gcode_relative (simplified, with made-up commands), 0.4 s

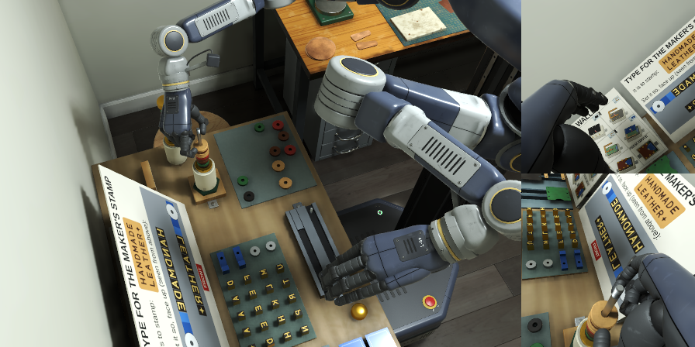R 547 -167 1015, -30 21 -93, 59 81 0, 25, tips 16 19 107, 17 75 107, 6 43 74, -10 40 66, -22 40 59. L 421 319 1261, 25 -4 -97, -95 16 -26, 96, tips 15 12 123, 21 -106 124, 4 -106 125, -13 -107 122, -28 -104 102. Base. Camera 669 549 2022, -19 -50 -85, -94 35 0

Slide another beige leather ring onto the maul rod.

T1 G91 G1 X-26.0 Y8.1 Z72.9 A-0.4 B-1.1 C0.5 S25.9
